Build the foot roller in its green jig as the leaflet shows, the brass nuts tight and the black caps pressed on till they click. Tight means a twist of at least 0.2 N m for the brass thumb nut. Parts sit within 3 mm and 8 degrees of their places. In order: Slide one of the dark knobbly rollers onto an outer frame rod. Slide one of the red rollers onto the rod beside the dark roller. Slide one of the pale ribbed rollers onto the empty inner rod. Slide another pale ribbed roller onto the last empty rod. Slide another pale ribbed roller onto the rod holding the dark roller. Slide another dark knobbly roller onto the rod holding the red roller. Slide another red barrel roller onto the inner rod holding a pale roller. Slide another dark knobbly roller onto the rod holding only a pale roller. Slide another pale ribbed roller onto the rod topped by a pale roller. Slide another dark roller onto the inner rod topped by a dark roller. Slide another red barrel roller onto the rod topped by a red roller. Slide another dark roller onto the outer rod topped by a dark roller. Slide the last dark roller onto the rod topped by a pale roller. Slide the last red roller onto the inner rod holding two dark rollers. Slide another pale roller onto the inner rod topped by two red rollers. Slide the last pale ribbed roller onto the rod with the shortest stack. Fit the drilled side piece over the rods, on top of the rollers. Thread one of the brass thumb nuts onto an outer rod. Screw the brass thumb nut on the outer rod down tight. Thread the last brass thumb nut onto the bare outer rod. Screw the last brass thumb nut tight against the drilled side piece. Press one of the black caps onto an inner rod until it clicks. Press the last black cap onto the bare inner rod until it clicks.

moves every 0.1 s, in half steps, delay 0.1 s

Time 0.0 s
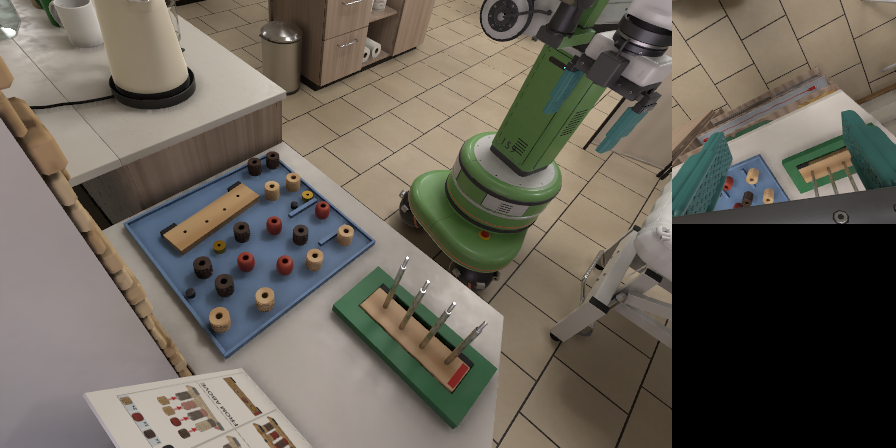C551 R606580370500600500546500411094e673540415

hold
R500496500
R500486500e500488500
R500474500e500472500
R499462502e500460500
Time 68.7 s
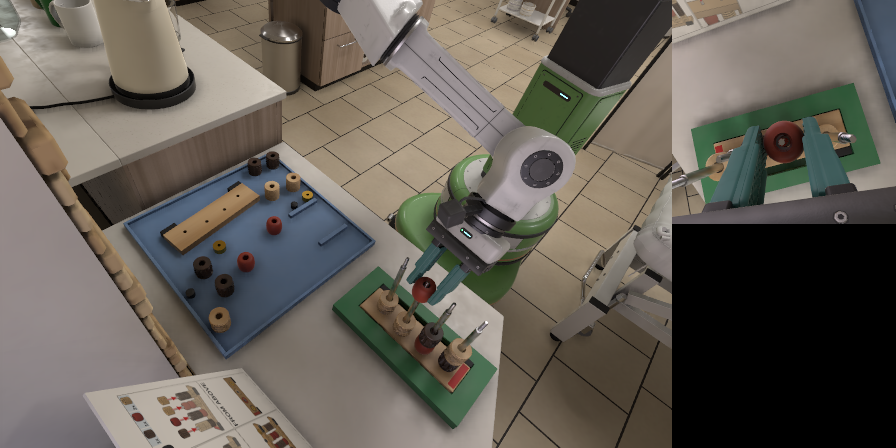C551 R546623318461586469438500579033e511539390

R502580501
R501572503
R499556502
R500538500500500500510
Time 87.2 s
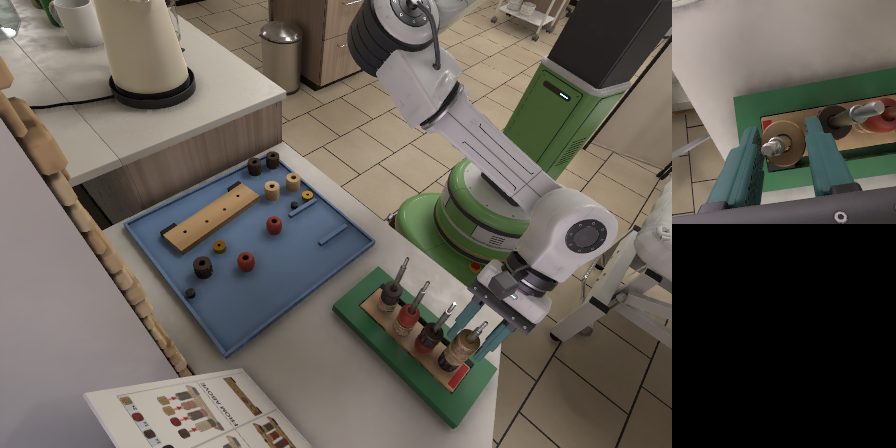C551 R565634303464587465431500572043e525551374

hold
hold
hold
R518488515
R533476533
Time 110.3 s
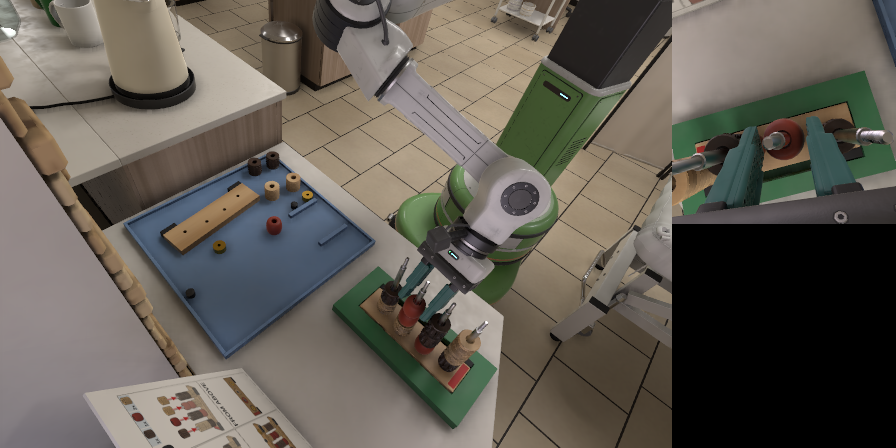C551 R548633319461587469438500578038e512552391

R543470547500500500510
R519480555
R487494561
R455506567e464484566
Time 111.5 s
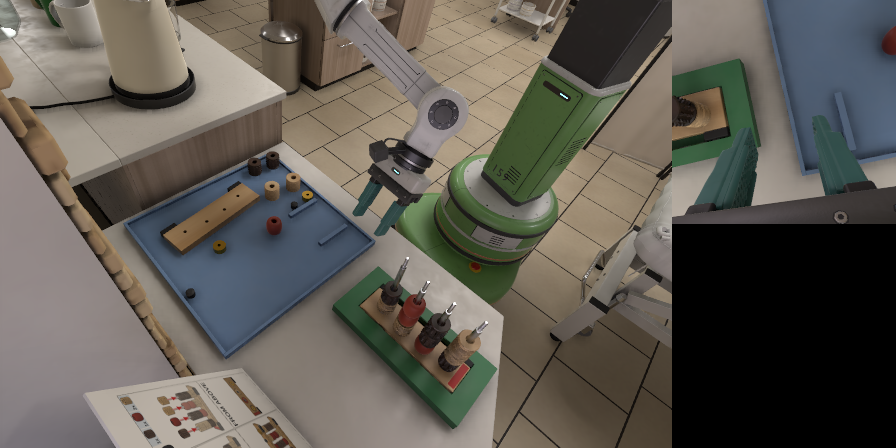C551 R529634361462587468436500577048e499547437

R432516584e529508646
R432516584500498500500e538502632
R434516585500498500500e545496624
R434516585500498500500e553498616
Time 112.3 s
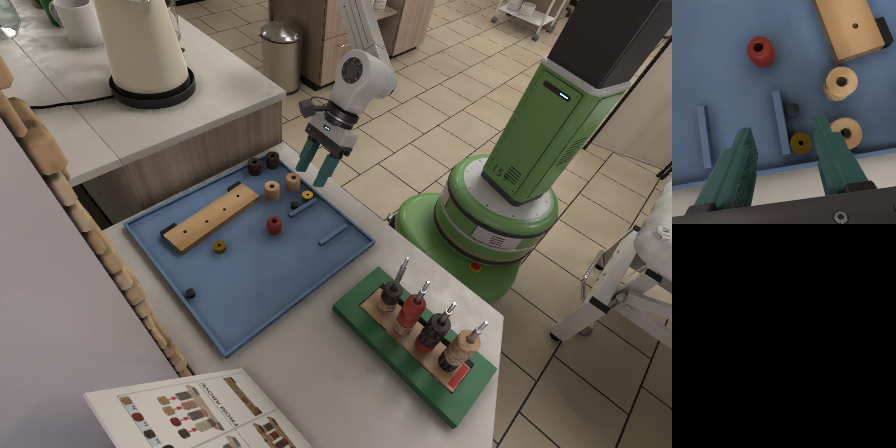C551 R498641400463587467433500574048e520549495

R434516585e542480551
R435514581500498500500e530474536
R439514576e519472524
R451510561500498500500e512476515
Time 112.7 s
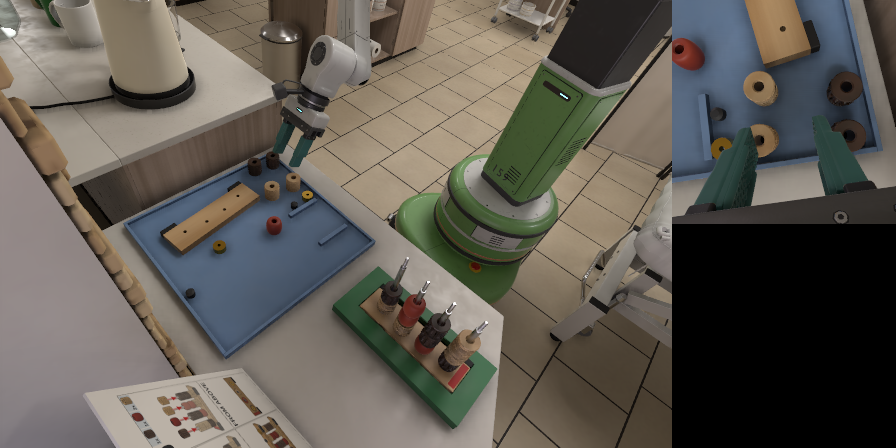C551 R485644417464587466431500572048e527544504

R466506543e507484509
R484504522e501490503
R495502507
hold
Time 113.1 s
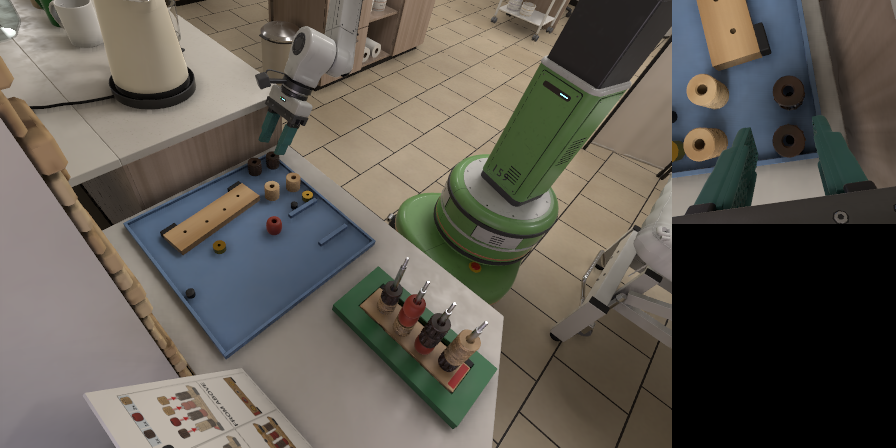C551 R479646425464587466431500572048e528541505

hold
R500520500
R500542500
R501550498
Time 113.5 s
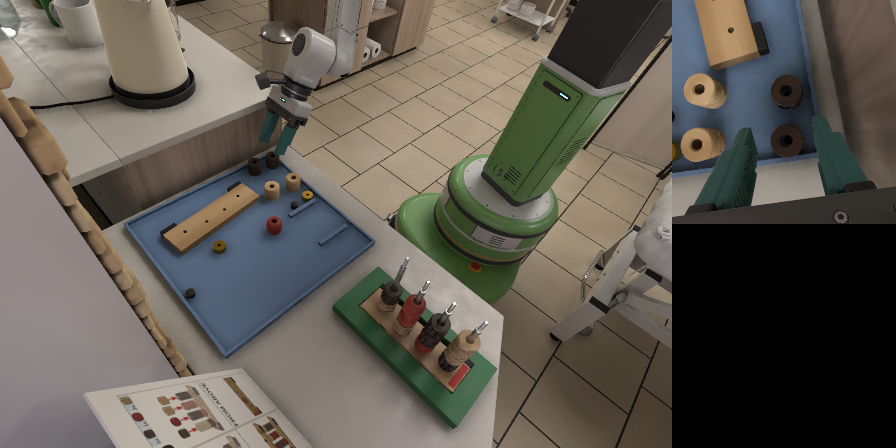C551 R479649425464587466431500572048e528545504

R501544498
R502528501499500502500
hold
hold
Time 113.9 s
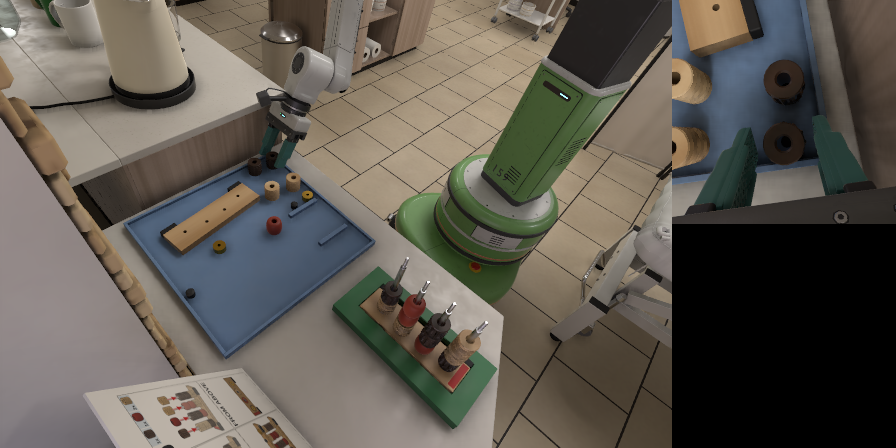C551 R479656425464587465431500572048e529551504

R500498500500500500475
hold
hold
hold
hold
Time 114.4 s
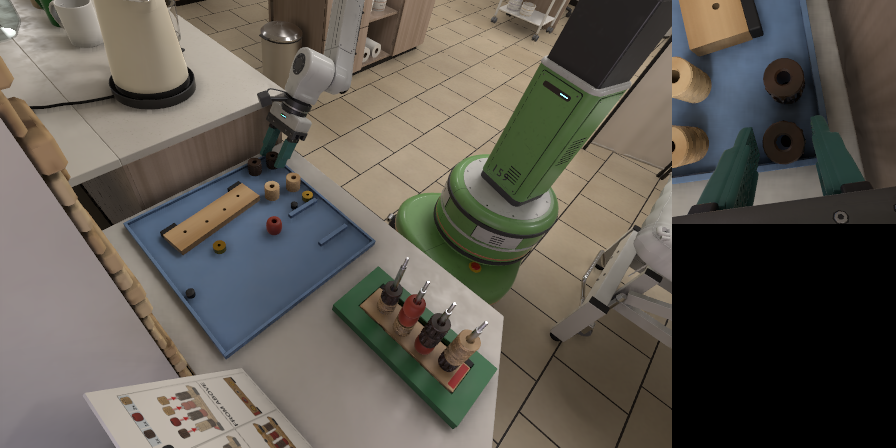C551 R479656425464586465431500572041e529552504

hold
hold
hold
R500476500
R501450498
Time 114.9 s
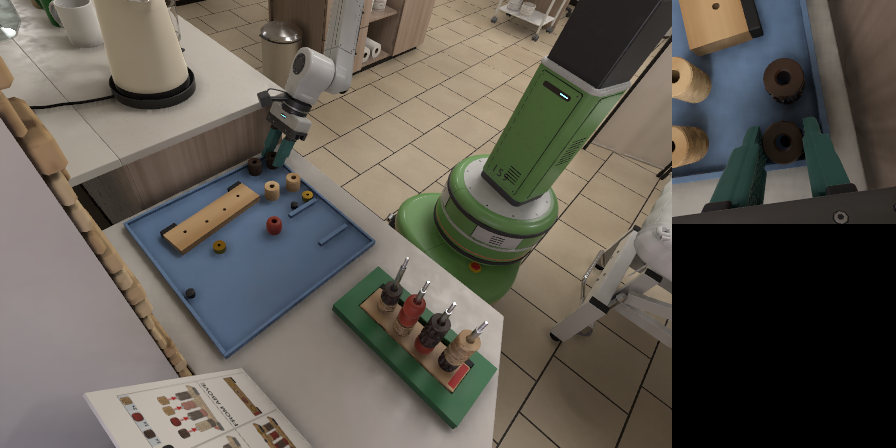C551 R479656425464587465431500572033e529552504

R504424495
R510412484
R521418463
R538432441e482458485
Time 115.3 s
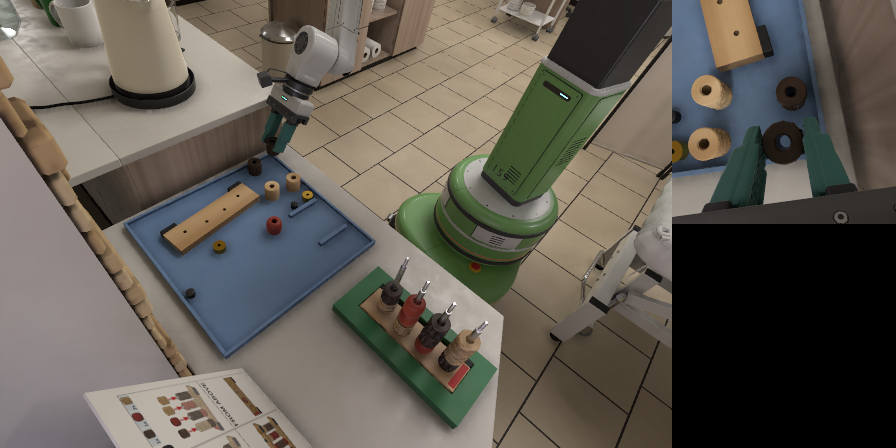C551 R480642424464586465431500572033e528538505

R547442425e476480477
R552446419e469488468
R553448417e463488461
R553452417e459492454
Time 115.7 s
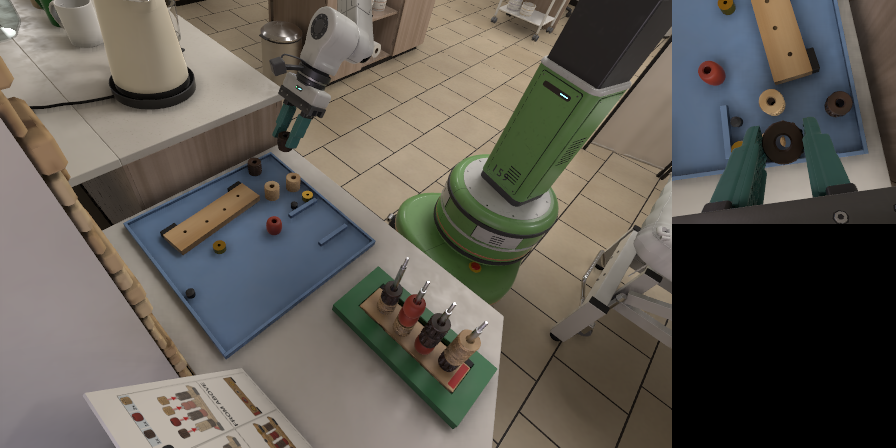C551 R490628407464587465431500572033e521532497

R553450417
R553452415
R553454415
R556460414
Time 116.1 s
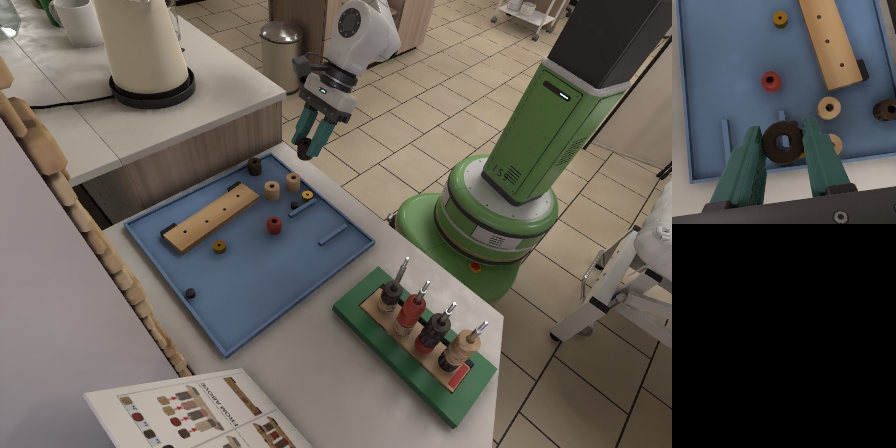C551 R500619391464586465431500572033e513530488

R556464412e451490398
R556468412e453434363
R557474410e461416344
R558478408e477456354
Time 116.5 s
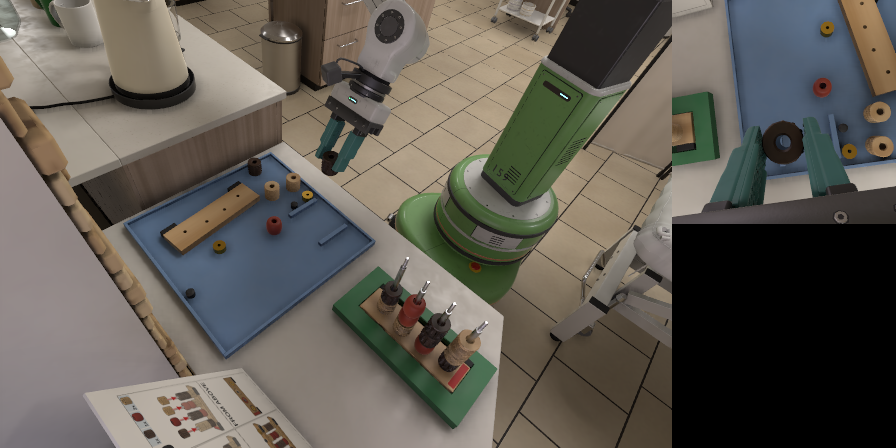C551 R512611373464586465431500572033e503525465

R558484408e485496374
R560488409e491510380
R560494407e497512380
R560498407e509514378
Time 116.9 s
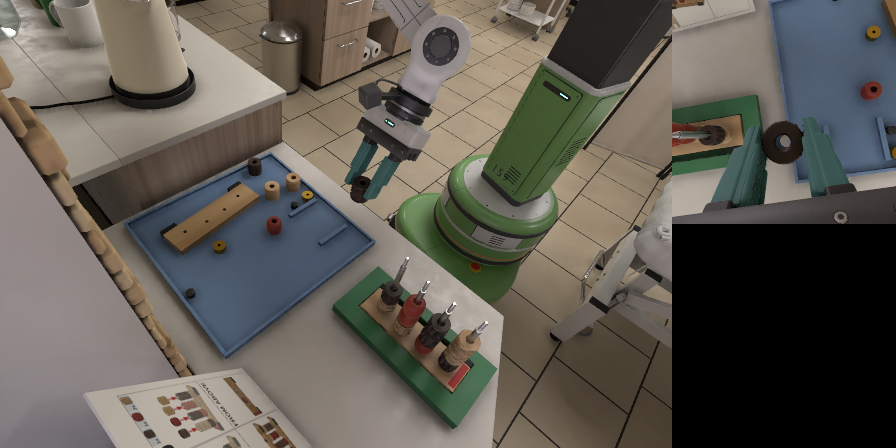C551 R524607353464587465431500572032e500520436

R557500410
R554502417
R544502435
R531500454
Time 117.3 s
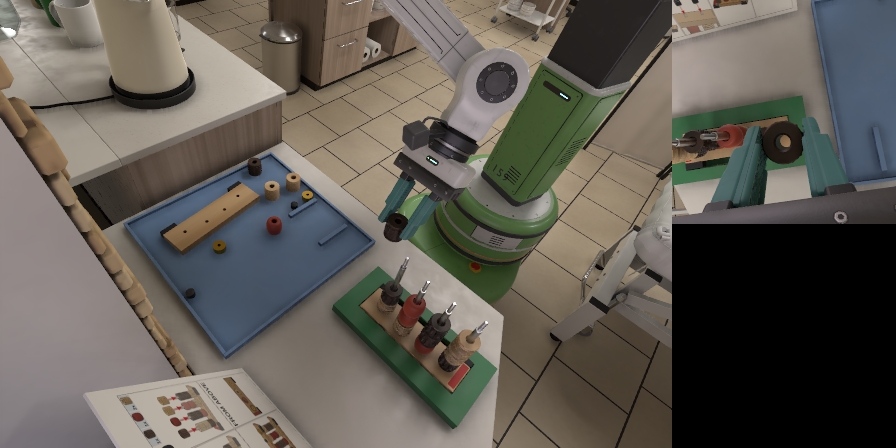C551 R537608332464587466431500572032e504524407

R515498476
R505500491
hold
hold
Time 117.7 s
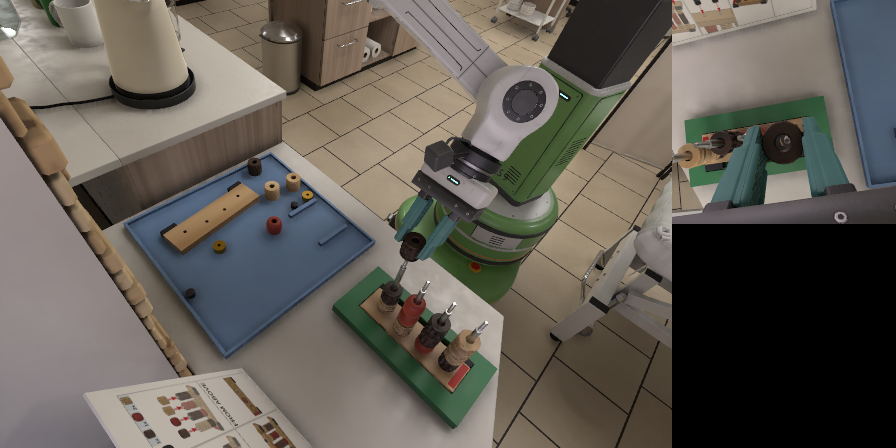C551 R540608328464587465431500572032e505525404

hold
hold
hold
R499500502
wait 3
R500516500
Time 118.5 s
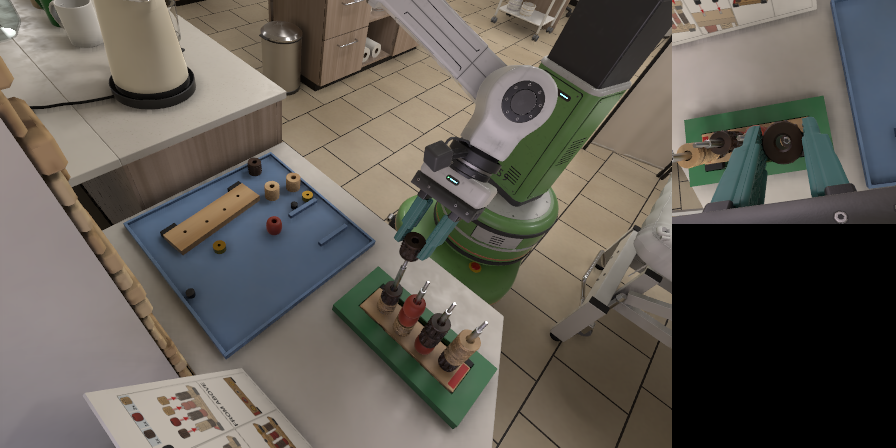C551 R540608328464587465431500572032e505525404

R500532500
R500542500
R502544501
R502548501
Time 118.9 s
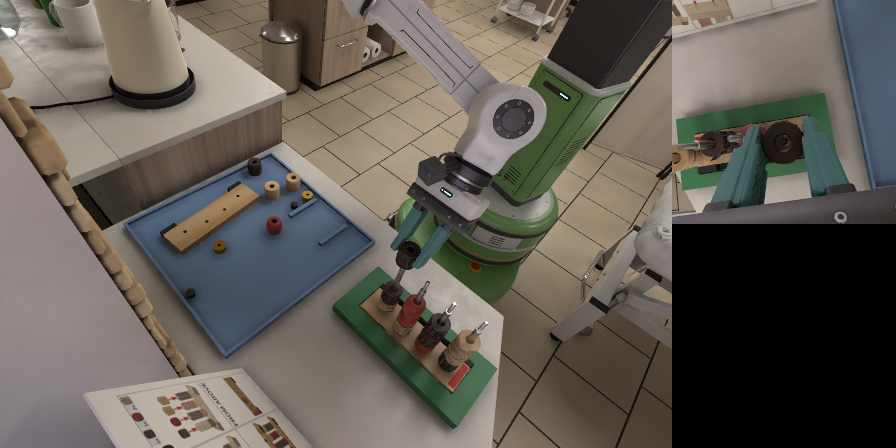C551 R540615328464587465431500572032e505530403

R500552500e503538492
R499562502e505544491
R499566502e504546495
R499556502
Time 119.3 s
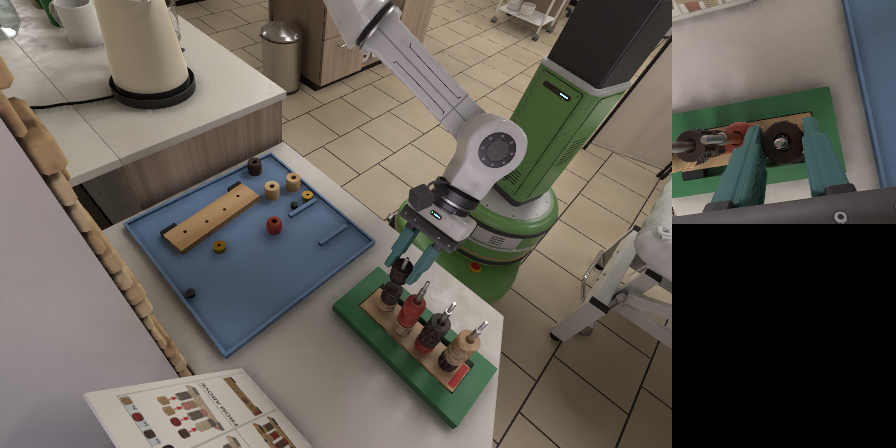C551 R540627328464587465431500572032e505538402

R499542502500500500510
R500520500500500500506
hold
hold
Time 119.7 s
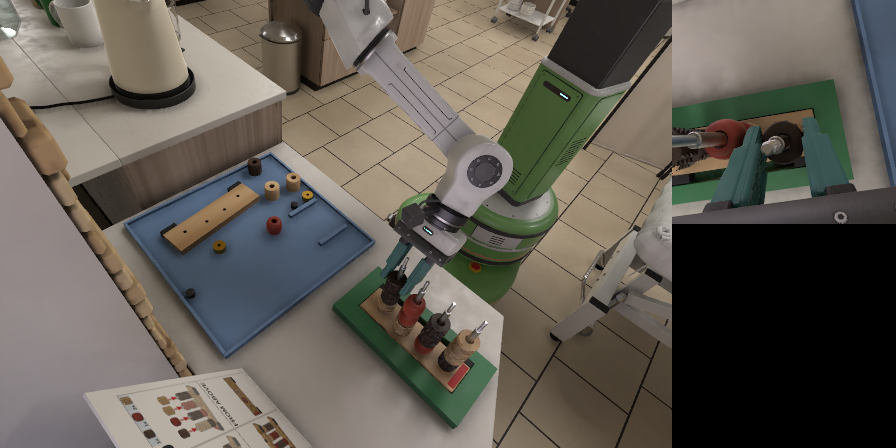C551 R540634328464587465430500572032e506545401

hold
hold
hold
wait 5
R518488515
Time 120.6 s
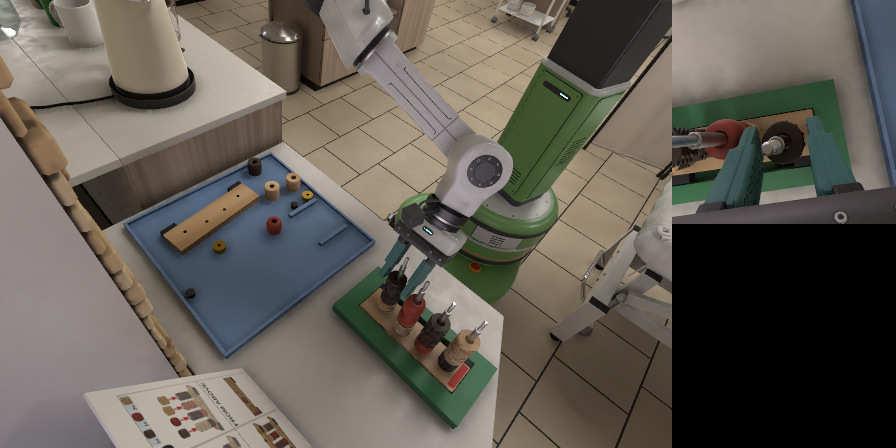C551 R540634328464587465430500572038e506545401

R535478533
R548468551
R548466562
R524474566
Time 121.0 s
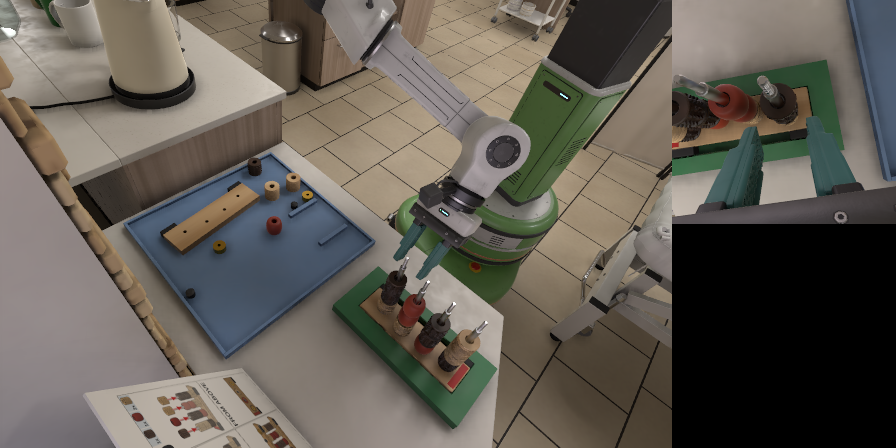C551 R548629336464586465430500572038e506544402

R489486568500502500510
R451500572500504500500e475480576
R427510574500506500500
R417514575500506500500e478496624
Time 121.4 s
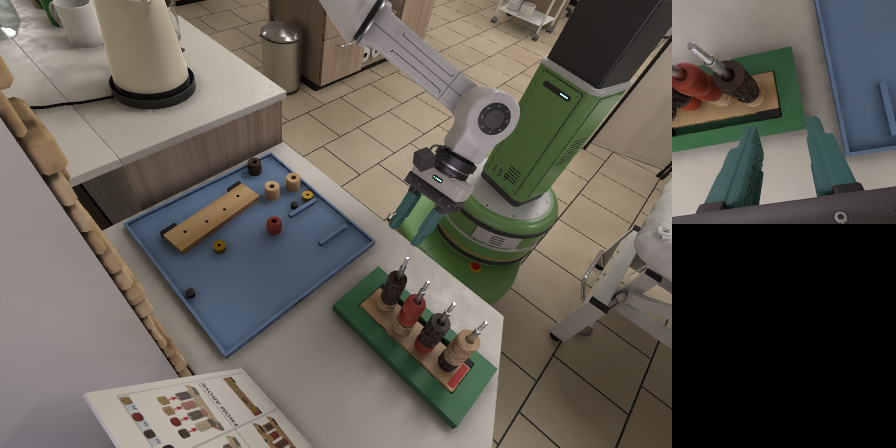C551 R541627353463586466432500574038e501540418

R416514576501504498500e487514646
R416514576500504500500e499522654
R416514576500506500500e509508643
R416514576500506500500e522508637
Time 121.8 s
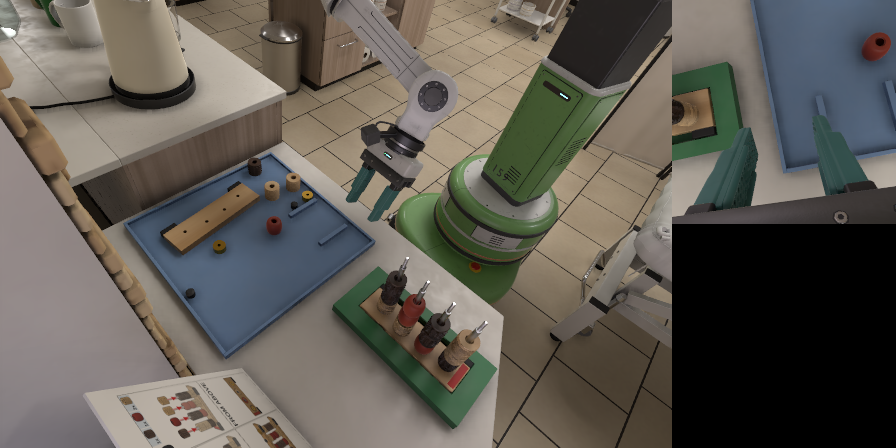C551 R525630367462587467435500576048e499543442

R414514576500504500500e528496626
R416514576500504500500e535498616
R416512576500506500500e541496608
R416514576500506500500e546502603
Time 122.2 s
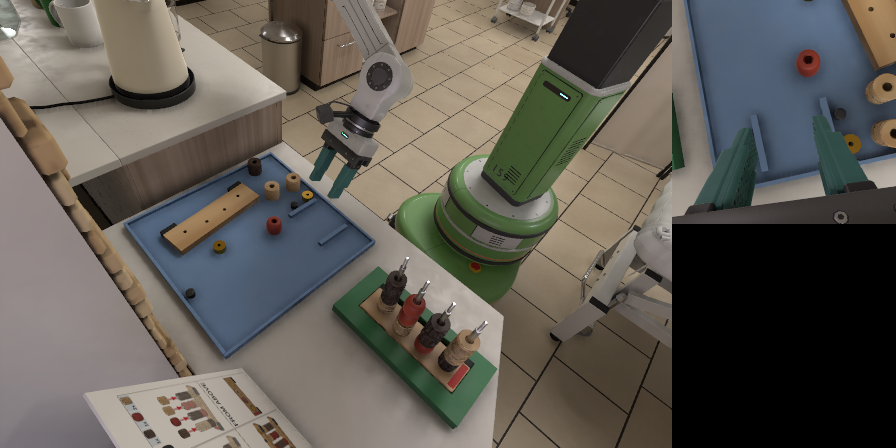C551 R505633385461587469438500578048e507542475

R414514576500504500500e550506594
R416514576500504500500e551510584
R416512576500506500500e543502564
R416512576499506502500e534490548
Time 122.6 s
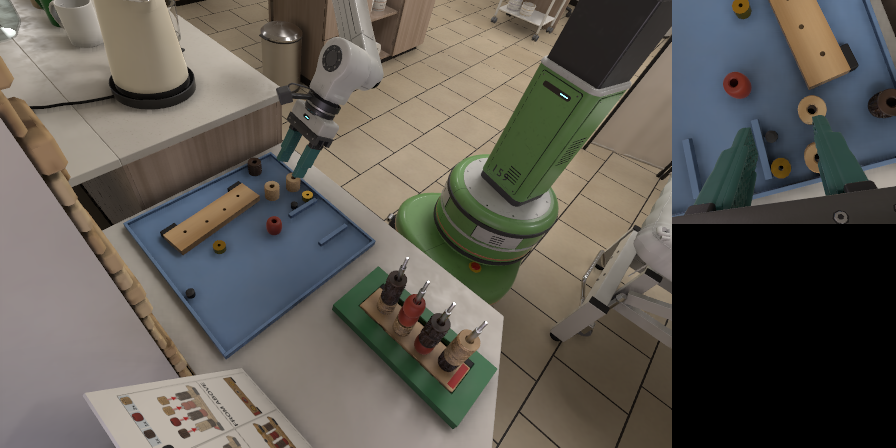C551 R487637401460587470441500581048e517543492

R417512575499504502500e532498541
R425518569500504500500e525506530
R438524557500504500500
R458532536500504500500
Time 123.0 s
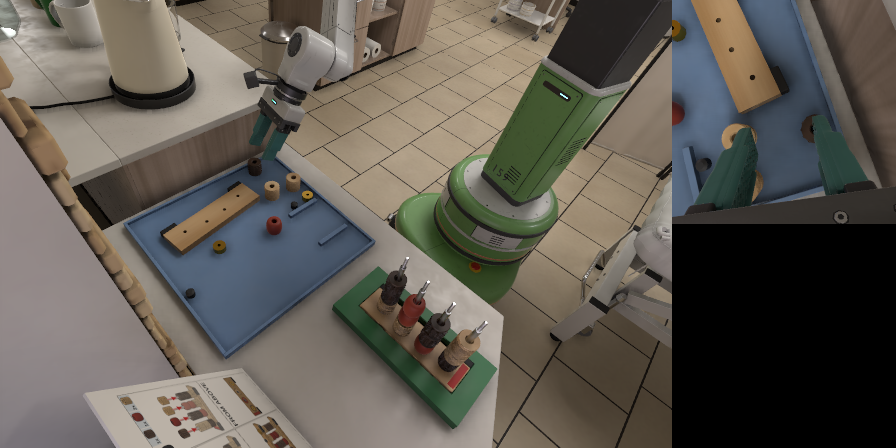C551 R473640414459587471443500582048e521543498

R479536518
R494526506
hold
hold
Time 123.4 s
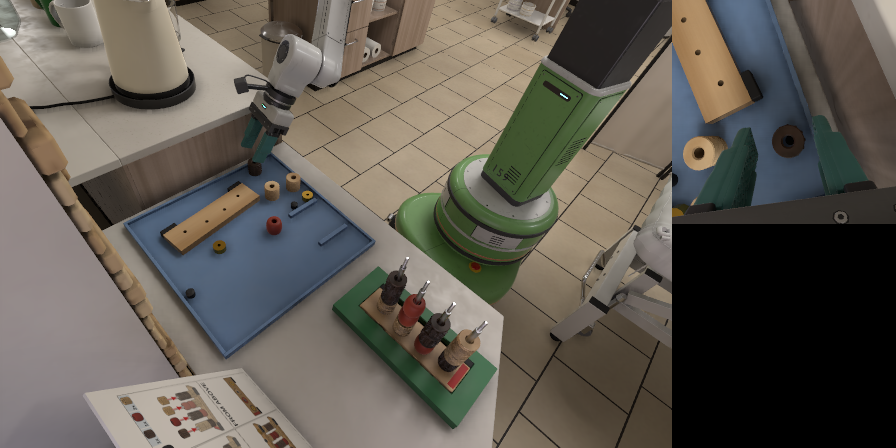C551 R468646418459587472444501583048e522546498

hold
R500522500
R500542500
R502550501
R500544500
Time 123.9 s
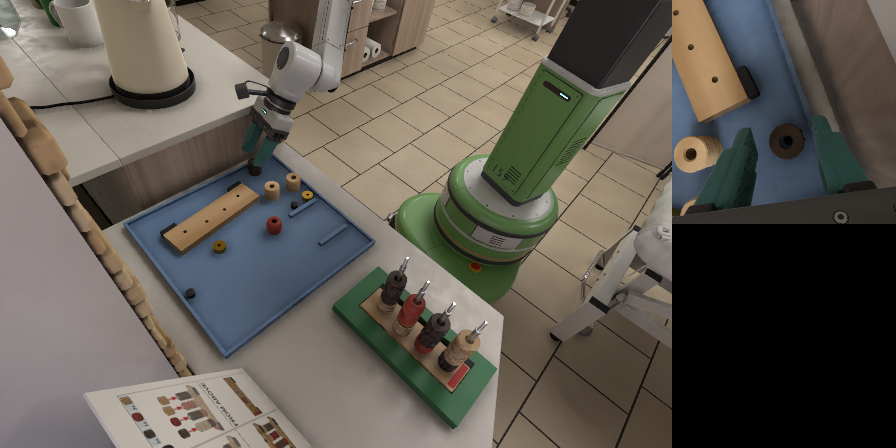C551 R468650418459587472444500583048e522551497

R500528500
hold
hold
R502498501500500500475
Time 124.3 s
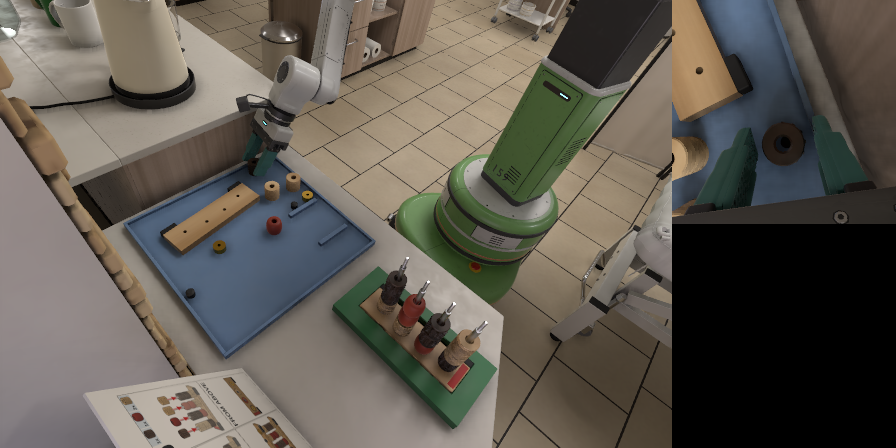C551 R468656418459587472444500583048e523556496

hold
hold
hold
hold
hold
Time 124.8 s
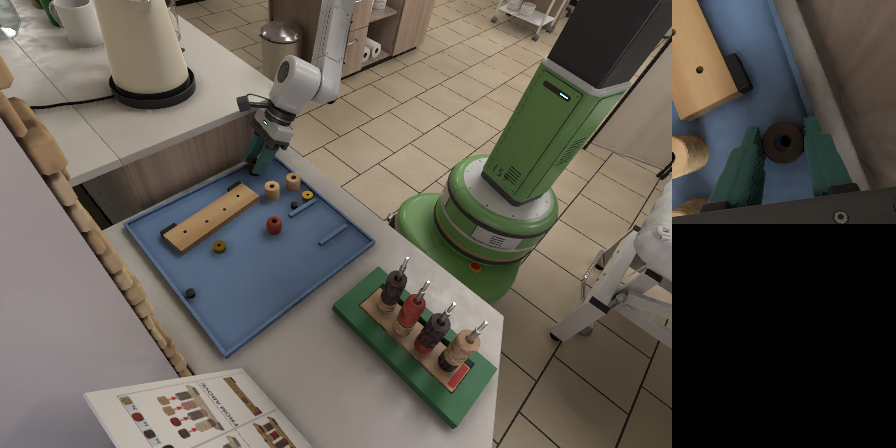C551 R468656418459587472444500583034e523556496

hold
hold
R500476500e509494512
R501450498e509482516
R504428495e503456516
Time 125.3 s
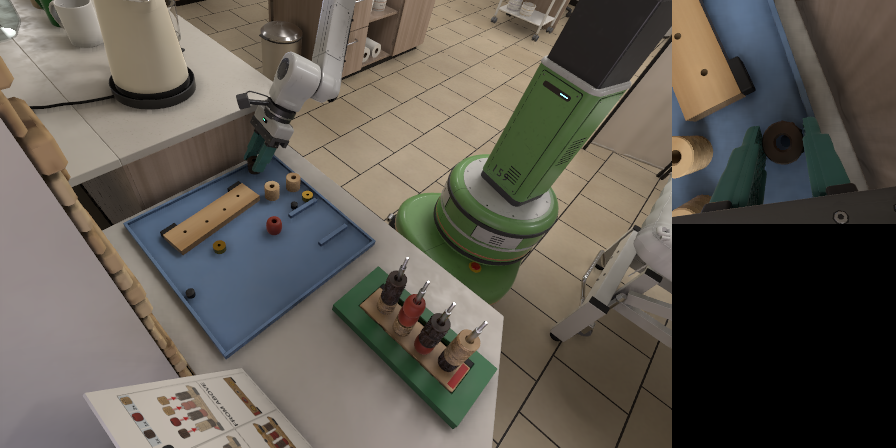C551 R468651418459587472444500583033e524554498

R511418487
R526422467500498500500
R545438446
R558450431500496500500
